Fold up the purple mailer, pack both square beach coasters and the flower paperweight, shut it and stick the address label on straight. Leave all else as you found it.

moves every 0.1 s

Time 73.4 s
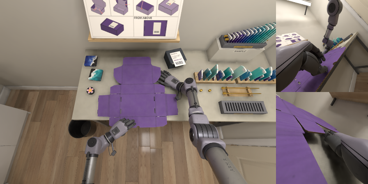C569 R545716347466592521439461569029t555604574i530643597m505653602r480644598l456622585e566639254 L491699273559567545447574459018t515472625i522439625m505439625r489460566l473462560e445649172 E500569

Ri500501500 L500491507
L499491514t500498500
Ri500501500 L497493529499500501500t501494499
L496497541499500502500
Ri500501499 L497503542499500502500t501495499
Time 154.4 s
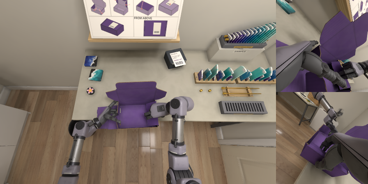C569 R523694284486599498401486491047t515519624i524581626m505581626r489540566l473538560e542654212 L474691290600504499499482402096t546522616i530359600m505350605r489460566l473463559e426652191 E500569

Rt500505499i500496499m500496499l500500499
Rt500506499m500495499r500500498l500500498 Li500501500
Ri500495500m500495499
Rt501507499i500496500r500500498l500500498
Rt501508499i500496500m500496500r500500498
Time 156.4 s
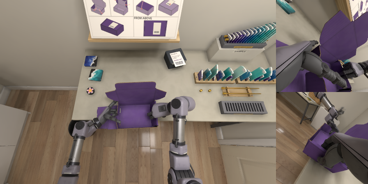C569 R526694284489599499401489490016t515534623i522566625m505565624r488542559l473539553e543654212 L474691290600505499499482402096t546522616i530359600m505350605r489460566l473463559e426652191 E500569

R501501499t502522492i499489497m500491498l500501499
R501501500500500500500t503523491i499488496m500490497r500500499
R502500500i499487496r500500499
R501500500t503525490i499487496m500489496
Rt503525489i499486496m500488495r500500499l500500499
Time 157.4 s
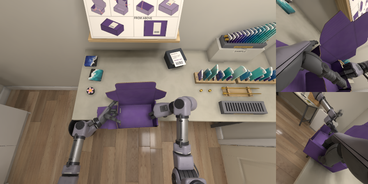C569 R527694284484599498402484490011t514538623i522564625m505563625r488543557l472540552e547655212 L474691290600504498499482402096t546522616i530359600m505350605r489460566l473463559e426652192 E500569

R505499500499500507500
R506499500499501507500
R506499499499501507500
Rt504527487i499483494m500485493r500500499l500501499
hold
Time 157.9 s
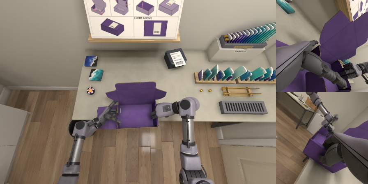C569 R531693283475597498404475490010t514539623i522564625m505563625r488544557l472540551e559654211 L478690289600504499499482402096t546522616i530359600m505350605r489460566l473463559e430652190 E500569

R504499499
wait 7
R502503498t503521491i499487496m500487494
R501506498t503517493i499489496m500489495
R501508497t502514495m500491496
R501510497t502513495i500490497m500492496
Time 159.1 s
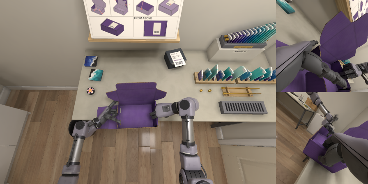C569 R527695284474597499404474490010t514538623i522564625m505563625r488544556l472541551e555655211 L474691290600504498499482402096t546522616i530359600m505350605r489460566l473463559e426652192 E500569

R501513496t502512496i500491498m500493497
R501515495i499493498
R502517494t502512496m500494497
R502519493
R501520493t501511496i499493498
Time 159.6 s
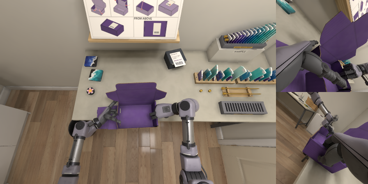C569 R527695284474596501404474489011t515538623i522564625m505564625r488544556l472541551e555655210 L474692290600505499500482402096t546522616i530359600m505350605r489460566l473463559e426653191 E500569

R501521493m500494498
Rt501510497
hold
R501516494
R501512495
R501507496
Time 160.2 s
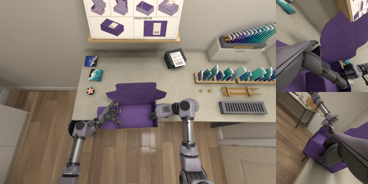C569 R527695284474597501404474490011t515537623i522564625m505564625r488544556l472541551e555655210 L474691290600505499500482402096t546522616i530359600m505350605r489460566l473463559e426652191 E500569

R501503498
R501502498
hold
hold
R501502498498500498500t501505498i500497499m500497499
R500502499499500496500t501500500i500501500m500499500
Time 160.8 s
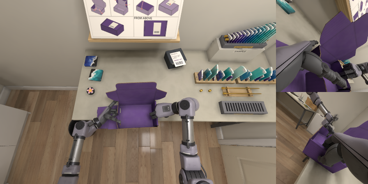C569 R527695284475597498404475490012t515537623i522565625m505564625r488544556l472541551e554655211 L474691290600504498499482402096t546522616i530359600m505350605r489460566l473463559e426652192 E500569

R498501499500500492500t500499500m500501500
R497500498500500490500
R497500498500500491500
R499500499500500493500t500501500
R500500499
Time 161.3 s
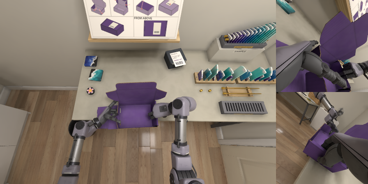C569 R526695284488599499401488491017t514534624i522567625m505566625r488543556l472541551e544654212 L474691290600504498499482402096t546522616i530359600m505350605r489460566l473463559e426652192 E500569

R500500499t500502499
hold
hold
Rt501503499m500499499
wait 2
Rt501503499
Rt501504499
R500501498
Ri500498499
Rm500498500
Rt500504499
hold
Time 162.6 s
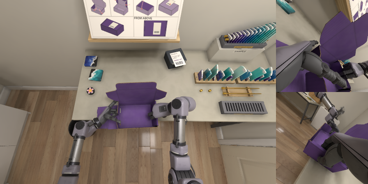C569 R526695284489599499401489491016t515535623i522567625m505566625r488543556l472541551e543654212 L474691290600504498499482402096t546522616i530359600m505350605r489460566l473463559e426652192 E500569

Rt501509498i500495499m500495498r500497509l501497508
Rt503520492i499489497m500489495r500497507l501498506
Rt505530486i499484495m500485493r500499503l500499502
R500501499r500501497
Rt505529486m500490496
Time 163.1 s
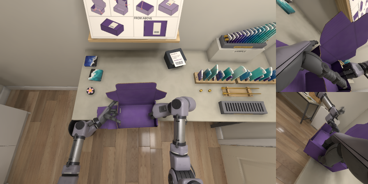C569 R527695284490599499401490490005t515539622i522560623m505559622r488542561l473539555e543654211 L474691290600505498499482402096t546522616i530359600m505350605r489460566l473463559e426652192 E500569

Rt505529486i499490497r500501498l500501498
Rm500491497r500501498l500501498
Rr500501498
Ri499489496m500490496r500500498l500501498
Rr500500498
hold
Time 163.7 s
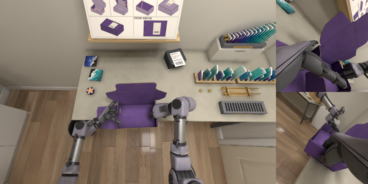C569 R527695284490599499401490490004t515540622i522560624m505559623r488543556l472540551e544654211 L474691290600505498499482402096t546522616i530359600m505350605r489460566l473463559e426652192 E500569

hold
R498500500500500502500
R499500500500500504500
R501499500499500506500
R501499500499500506500
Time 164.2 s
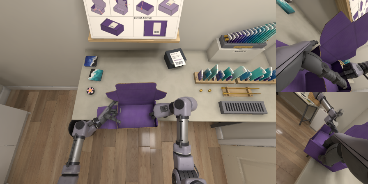C569 R527695284484599498402484490004t515541622i522560624m505559624r488543556l472540551e547655211 L474691290600505498499482402096t546522616i530359600m505350605r489460566l473463559e426652192 E500569

R502499500499500506500
R503499500499500507500
R504499500499500507500
R504499500499501507500t505528486i499485495m500487494
R505499500499501506500
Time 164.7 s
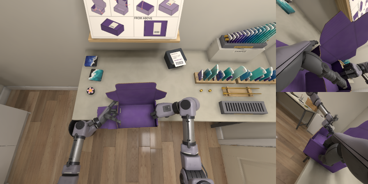C569 R531693283473596498404473490003t515542622i522561625m505560625r488544557l472540551e559654211 L478690289600504499499482402096t546522616i530359600m505350605r489460566l473463559e430652191 E500569

R505498499499500506500i499484494m500485493
R505498500499500506500
R506499500499501507500
R506499499499501505500
R506499499
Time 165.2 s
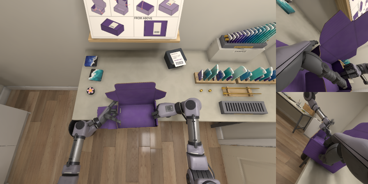C569 R532693283464593497407464490003t515544622i522563626m505561626r488543556l472540551e566654210 L478690289600504499499482402096t546522616i530359600m505350605r489460566l473463559e430652191 E500569

R505499499499500501500t504525487i499481492m500482491
hold
hold
R502504499500500494500t504519491i499485494m500486493
R499509498501500489500t503515494i499487496m500487494
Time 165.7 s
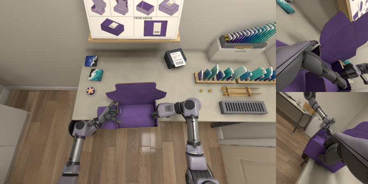C569 R532694283469595497406469491003t514543622i522562625m505561626r488543555l472540551e565654211 L478690289600504499499482402096t546522616i530359600m505350605r489460566l473463559e430652191 E500569

R499510497500500491500t503512495i499488496m500489495
R500511496t502511496
R500514495t502512495i499491497m500491496
R500517494498499498500t502511496
R500520493t502510496i499492497m500492496
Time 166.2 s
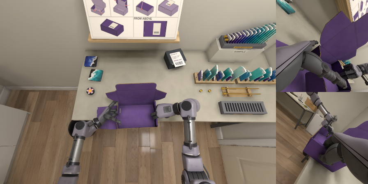C569 R528695284472596500404472490004t515543622i522563625m505562626r488542554l472540551e557655210 L474692290600505499500482402096t546522616i530359600m505350605r489460566l473463559e426652191 E500569

R500521492
R500522492t501509497
R500523492t501508497i499492498m500492497
hold
hold
R499518493
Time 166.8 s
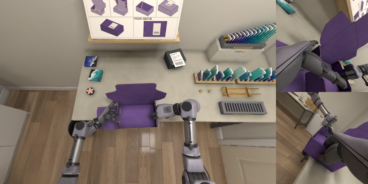C569 R528696284472596502405472489004t516543622i522563626m505562626r488543555l472540551e557655209 L474692290600505499500482402096t546522616i530359600m505350605r489460566l473463559e426652191 E500569

R499513494
R499508496
R499504497
R499503497
hold
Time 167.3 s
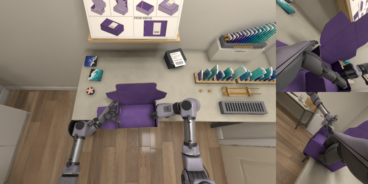C569 R528695284473596499404473490004t515543622i522563626m505562626r488543554l472540551e557655210 L474691290600505499500482402096t546522616i530359600m505350605r489460566l473463559e426652191 E500569

hold
R499503498498500497500t501506498i500494498m500494497r500500501
R497502498499500495500t500502499i500498499m500498499
R495502498499499491500t500499500i500501500m500501500r500500501
R494501498499499489500r500500501
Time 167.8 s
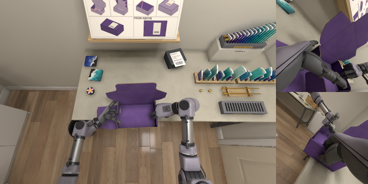C569 R528695284479598499403479491007t515541623i522564626m505563626r488542554l472540551e552655211 L474691290600505498499482402096t546522616i530359600m505350605r489460566l473463559e426652192 E500569

R494501498499500490500i500501500m500501500
R495500498500500493500t500501499i500502500m500502500
R497500499500500496500t501500499i500504500m500503500
Rt501492500i501506500m500506500r500499503l500499502
Rt501485501i501508500m500508500r500498506l500499504
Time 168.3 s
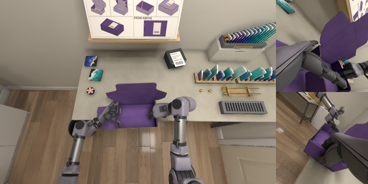C569 R527695284489599499401489491016t515536623i522568626m505566626r488542555l472540551e544654211 L474691290600504498499482402096t546522616i530359600m505350605r489460566l473463559e426652192 E500569

Rt501482501r500498508l500499504
Rt500489501i500502500m500503500r500498506l500499505
Rt499497501r500500505l500499504
Rt499504501i500497500m500497500r500500504l500499504
Rt500507500i499494500m500494500
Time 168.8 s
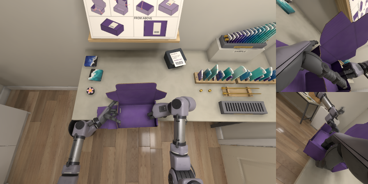C569 R526695284490599499401489491035t515522625i523572626m505572626r489540564l473538558e543654212 L474691290600504498499482402096t546522616i530359600m505350605r489460566l473463559e426652192 E500569

Rt500507500l500499501
Rt500507500i499494500m500494500
Rt500505500i499494500m500494500
Rt500505500i499494500m500494500
Rt500506499i499494499m500494499
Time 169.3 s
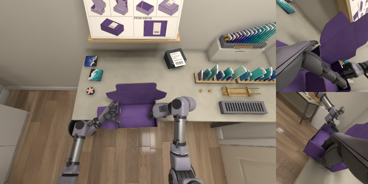C569 R526694284489599499401489491016t515531625i522563626m505562626r489540565l473537559e544654211 L474691290600504498499482402096t546522616i530359600m505350605r489460566l473463559e426652192 E500569

Ri499494499m500494499
Rt500505500i499494500m500494500
Ri500498500m500495500
Rt500504499i500498499m500497499
Rt502517493i499492496m500492495r500501498l500500498
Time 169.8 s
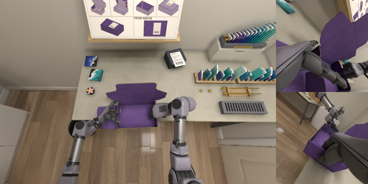C569 R526694284489599499401489491007t515536625i521558625m505557626r489540566l473537559e544654211 L474691290600504498499482402096t546522616i530359600m505350605r489460566l473463559e426652192 E500569

Rt504529486i499486494m500487492r500500497
Rt504532483i499484493m500485491r500500497l500500497
Rt504532484i499484493m500484491r500500497
Rr500500497l500500498
Rl500500498
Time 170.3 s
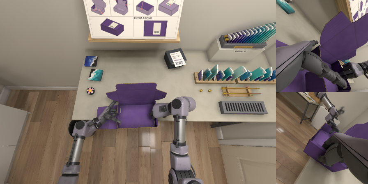C569 R526695284490599499401490491003t515538624i521557625m505556625r489541561l473537556e543654212 L474691290600504498499482402096t546522616i530359600m505350605r489460566l473463559e426652192 E500569

Rr500501497l500500498
hold
Rt505531484r500501497l500501498
hold
hold
Rr500501499l500501498
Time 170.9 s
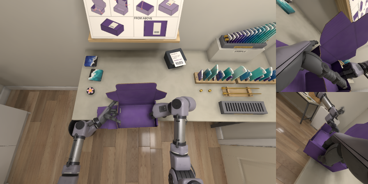C569 R526695284490599499401489491003t515538623i521557625m505556625r488542556l473539552e544654212 L474691290600504498499482402096t546522616i530359600m505350605r489460566l473463559e426652192 E500569

hold
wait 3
R501500499500500502500
R502500499500500505500
R503500499499500506500
R504499499499500506500
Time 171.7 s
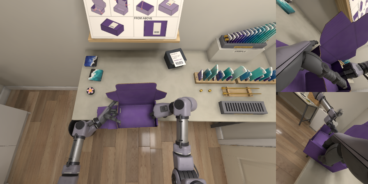C569 R527695284484599498402484491003t515538623i521557625m505556625r488543556l472539551e548655211 L474691290600504498499482402096t546522616i530359600m505350605r489460566l473463559e426652192 E500569

R504499499499500506500
R505499499499500506500
R506499499499500506500t505529485i499482492l500501500
R506499499500500506500
R506499499500500506500t505528486i498481492m500481489
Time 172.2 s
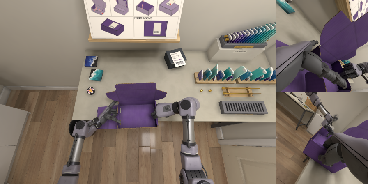C569 R531693283473596497404473490003t515540623i521558625m505557626r488543556l472540551e560654210 L478690289600504499499482402096t546522616i530359600m505350605r489460566l473463559e430652191 E500569

R507499499499500506500
R508499499499500506500
R508499499499500505500
R508499499499500503500t504526487i498478490
hold
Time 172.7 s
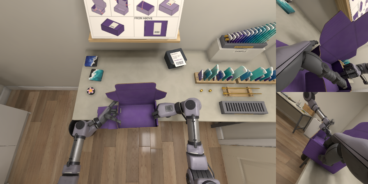C569 R531693283464593496407464491003t515541622i522560626m505559626r488543556l472540551e566654211 L478690289600504498499482402096t546522616i530359600m505350605r489460566l473463559e431652191 E500569

hold
R504504499501500494500t504522490i498481493m500482490
R501508498501500489500t504518493i499484494m500484492
R501509497500500491500t503515494i499485494m500485492r500501500
R502511495t503513495i499487495m500487493
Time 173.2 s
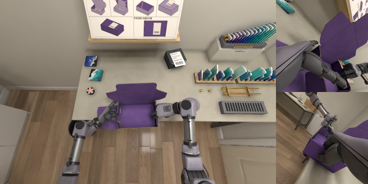C569 R527695284473596498404473491003t515540623i521559626m505558626r488543555l472540551e557655211 L474691290600504498499482402096t546522616i530359600m505350605r489460566l473463559e426652192 E500569

R503515494t502511496i499488496m500488494
R503518494t501513495i499489496m500490495
R503520493498500498500t501512496i499490497
R503522492t501511496
R502522492t501510497m500490496
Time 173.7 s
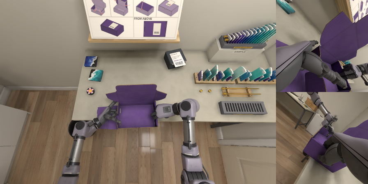C569 R527696284472596501404473490004t516541622i522560626m505559626r488544556l472540551e556655210 L474692290600505499500482402096t546522616i530359600m505350605r489460566l473463559e426653191 E500569

R502523491
Rt501509497
R502522491i499490497
R502517492
R502512494
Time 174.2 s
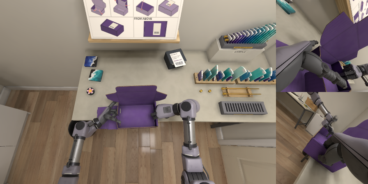C569 R528696284472596501404473490004t516541623i522560626m505559626r488544556l472540551e557655209 L474691290600505499500482402096t546522616i530359600m505350605r489460566l473463559e426653191 E500569

R501506496
R501502497
R502501497
hold
R502502498
hold
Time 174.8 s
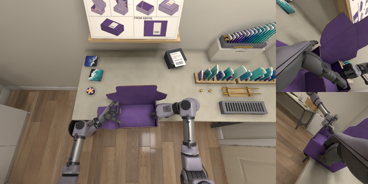C569 R528695284474596498404474491004t515540623i522560626m505559626r488544556l472540551e556655211 L474691290600504498499482402096t546522616i530359600m505350605r489460566l473463559e426652192 E500569

Rt501507498i499493498m500493497
Rt500502499i500498499m500498499
R502501498t500499500i500501500m500501500
R502500498
R501498498t500499500
R501494498t500499500i500501500m500500499
R501490498500501501500t500497500i500502499m500502499
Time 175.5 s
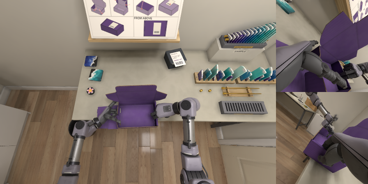C569 R528693284474597498404474491009t515538623i522563627m505562627r488544556l472540551e556655211 L474691290600504498499482402096t546522616i530359600m505350605r489460566l473463559e426653192 E500569

R501484498500502502500t500492501i501506499m500507499r500499503l500499502
R499478499499503503500t500488501i501508499m500510499r500497506l500498505
R491473501499504507500t500485501i501509499m500510499r500497507l501498506
R483472504499504512500t500485501i501509500m500509500r500498506l500499505
R474479506499502515500t500490500m500506500r500499504l500500504
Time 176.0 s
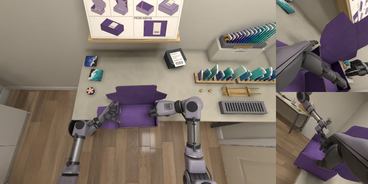C569 R523681285462593499408462497039t515520624i523574625m505575626r489540564l473538557e559655210 L474691290600504498499482402096t546522616i530359600m505350605r489460566l473463559e426652192 E500569

R467487508499501516500t500495500m500503500
R464504506499500513500r500500502
R467519503500500509500
R474530501
R482534499500500502500
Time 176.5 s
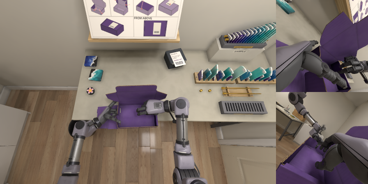C569 R506687287447585498415447497044t515517624i523576626m505576625r489540566l473538559e548655212 L474691290600504498499482402096t546522616i530359600m505350605r489460566l473463559e426653192 E500569

R490532499
R497527499
R500522499
R501518499
R501514499
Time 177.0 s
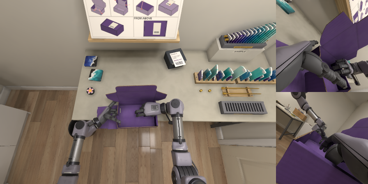C569 R505698287447585498415447497038t516523623i523576626m505576625r489540566l473538559e547655214 L474691290600505498499482402096t546522616i530359600m505350605r489460566l473463559e426653192 E500569

R499513498t499495501
Rt498491502
R497509497t498486503
Rt497483503
Rt497480503
Rt496477503 Lt482494506i498515513m500522516
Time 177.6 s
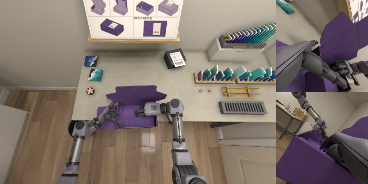C569 R505700288447585498415447497032t517529622i523576626m505576625r489540566l473538559e547655214 L474691290600505498499482402096t546522616i530360601m505350605r489460566l473463559e426652192 E500569

Rt496475503 L499508497t469485508i495546525m500549521
Rt496473503 L499506497t472483507i495547522m500549517
Rt495471502 L499502499t485484504m500534506
R498509496t495469502 L499498498t495487501i499513505m500507501
Rt493467501 L495495497t499491500
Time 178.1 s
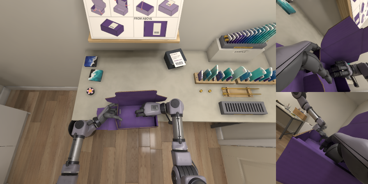C569 R505699287447585498415447497034t519527623i523576626m505576625r489540566l473538559e547655214 L473690291600502498499481402091t515501624i526397624m505393624r489460566l473462559e425653192 E500569

Rt491466500 L488493499500503496500
Rt491464499 L478491503t500496500
Rt491462498 L468490502t500499499
Rt491461497 L462486500t500500498
Rt491460497 L460480498502501500500t500497499
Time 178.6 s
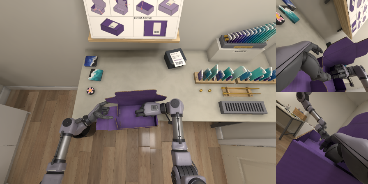C569 R504699287447585498415447497037t517525623i523576626m505576625r489540566l473538559e547655214 L459684292600500496496481402083t515495625i525401625m505394625r489460566l473462560e412649195 E500569

Rt491462497 L468469499504504500500t500493499
Rt491464498 L478458502507506499500t500490500
Rt491466498 L490450506509508499500t499489500
Rt491468499 L498446508510509500500t500498500i500502500m500502500
Rt492470499 L508448513510509500500t500488499i499510501m500510501r500500499l500500499
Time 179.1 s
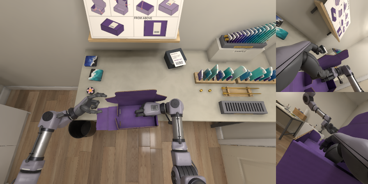C569 R504699287447585498415447498037t517524623i523576626m505576625r489540566l473538559e547654214 L451660294599502484484495401071t515485624i525403625m505395625r489460566l473462560e394640198 E500569

Rt492472499 L516452518510509499500t500499500i500502500m500502500r500499500l500501500
Rt492473499 L524460525511510499500t500497500i500503500m500503500r500499500l500500501
Rt492474500 L531467530512510499500t500499501i500503500m500503500r500500501l500500501
Rt493476500 L535476528510509500500t500498500i499508500m500508500
Rt493477501 L535483522507507500500i499510500m500511500
